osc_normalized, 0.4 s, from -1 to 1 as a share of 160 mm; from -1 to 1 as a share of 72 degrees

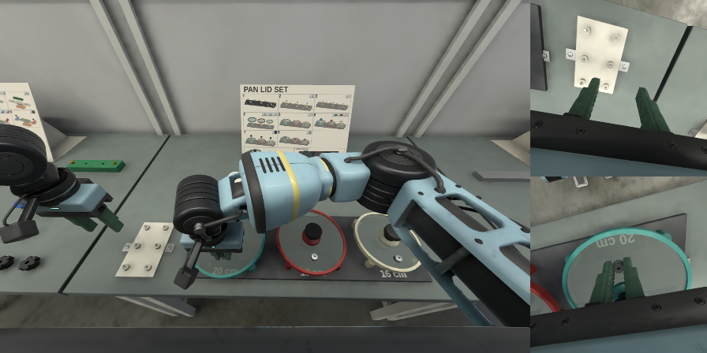R 340 100 62, 1 0 -100, 2 100 0, 14. L 380 370 126, 0 0 -100, 2 100 0, 52. Base. Head 0 46. Camera 179 0 496, 70 0 -72, 0 -100 0

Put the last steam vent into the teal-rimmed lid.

[0.000, 0.000, -0.003, 0.000, 0.000, 0.000, 0.47, 0.000, 0.000, 0.000, 0.000, 0.000, 0.000, 0.05, 0.000, 0.000, 0.000, 0.000, 0.000]
